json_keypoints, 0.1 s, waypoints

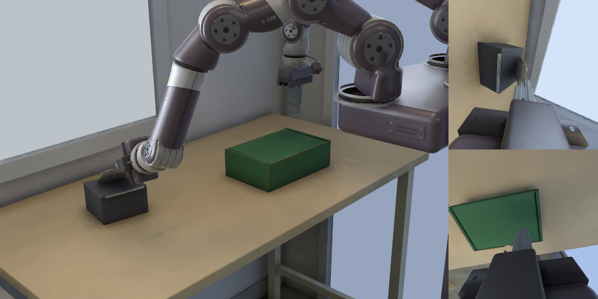R 452 -76 947, 0 0 -100, -4 -100 0, 0. L 521 469 920, 89 -17 -43, 42 -8 90, 0. Base. Camera -543 1196 1426, 67 -66 -35, -71 -70 -3
{"right": {"points": [451.4, -76.1, 1066.5, 452.1, -66.0, 946.5, 451.2, -86.0, 946.5]}, "left": {"points": [414.8, 488.5, 971.6, 525.7, 467.8, 929.4, 517.1, 469.5, 911.0]}, "base": [0.0, 0.0, 0.000]}

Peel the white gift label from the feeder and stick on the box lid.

{"right": {"points": [450.1, -76.3, 1066.4, 450.7, -66.0, 946.4, 450.1, -86.0, 946.4]}, "left": {"points": [414.5, 488.3, 1008.5, 525.5, 467.7, 966.5, 517.1, 469.4, 948.4]}, "base": [0.5, -0.1, -0.001]}
